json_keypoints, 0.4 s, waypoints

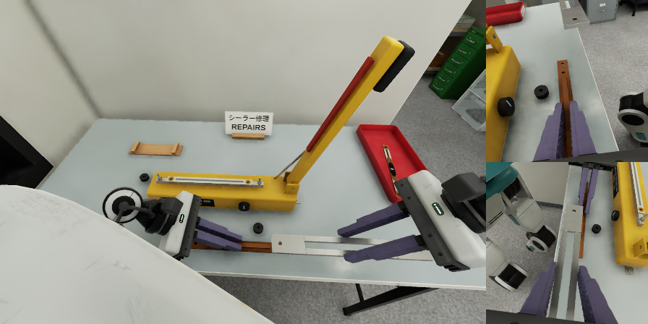R 361 -67 128, -25 51 -83, 90 44 0, 35. L 293 144 22, 34 -71 -62, -90 -43 0, 10. Base. Head 29 48. Camera 139 38 521, 58 32 -75, 48 -88 0
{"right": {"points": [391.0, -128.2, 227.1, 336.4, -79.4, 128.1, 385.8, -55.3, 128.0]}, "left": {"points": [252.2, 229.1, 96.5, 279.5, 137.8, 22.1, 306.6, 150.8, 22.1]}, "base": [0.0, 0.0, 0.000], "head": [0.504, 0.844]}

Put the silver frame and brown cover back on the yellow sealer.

{"right": {"points": [390.2, -127.7, 228.0, 341.0, -76.9, 128.5, 381.3, -57.1, 128.8]}, "left": {"points": [261.3, 238.2, 142.6, 293.1, 149.1, 68.1, 311.1, 157.7, 68.2]}, "base": [0.2, 0.0, 0.000], "head": [0.503, 0.844]}
